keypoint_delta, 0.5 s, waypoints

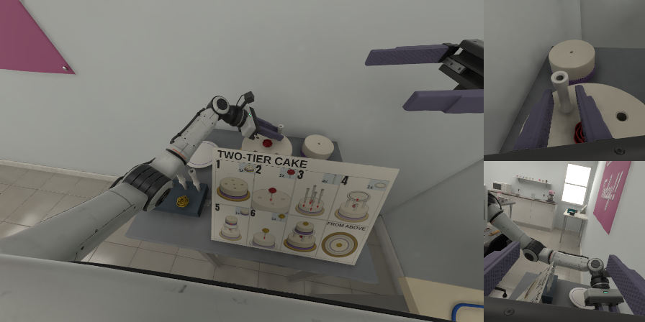R 241 112 266, -99 7 7, 7 -4 100, 128. L 142 423 484, 85 52 13, 15 0 -99, 33. Base. Camera 548, 0 77 63, 100 0 0

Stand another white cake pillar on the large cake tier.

R499500500 L324433420517465528506465525 B500500500
